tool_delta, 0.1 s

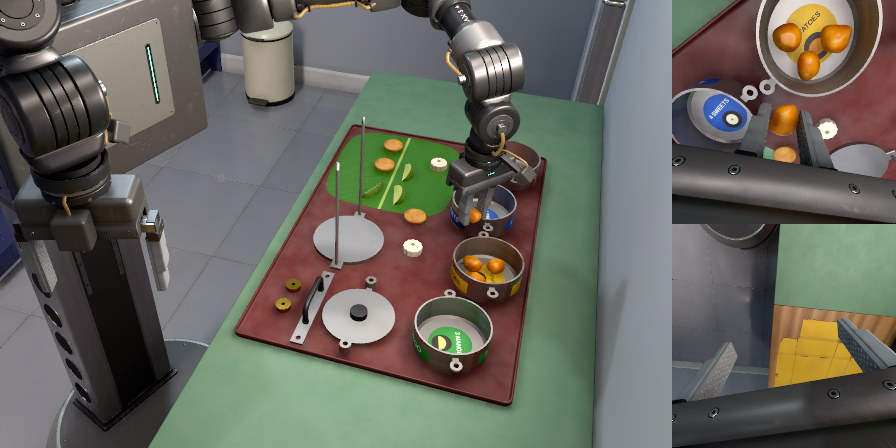R -243 506 511, 0 100 0, 100 0 2, 110. L 254 769 943, -1 100 1, -87 0 -48, 29. Base. Camera 867, 0 64 77, 100 -1 0

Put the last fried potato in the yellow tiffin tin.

R500500500 L558506497501501489499 B500500500
